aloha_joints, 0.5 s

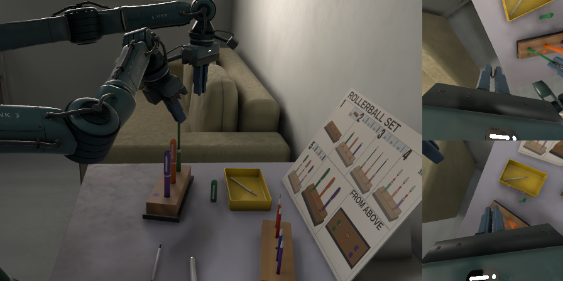R joints 76 -12 -65 65 44 -87 -138, 552 159 191, 45 20 -87, 43 -90 1, 5. L joints 95 23 -81 35 -96 100 145, 634 287 221, -1 0 -100, -74 -68 1, 11. Torso joints 325. Base. Camera 353 -808 548, 26 88 -39, 96 -26 5
[1.660, 0.397, -1.421, 0.615, -1.673, 1.751, 2.532, 0.10, 1.329, -0.208, -1.139, 1.139, 0.771, -1.515, -2.412, 0.05, 0.325, 0.000, 0.000, 0.000]

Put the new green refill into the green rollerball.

[1.660, 0.398, -1.421, 0.617, -1.672, 1.751, 2.532, 0.00, 1.261, -0.195, -1.181, 1.134, 0.741, -1.450, -2.413, 0.06, 0.325, 0.000, 0.000, 0.000]
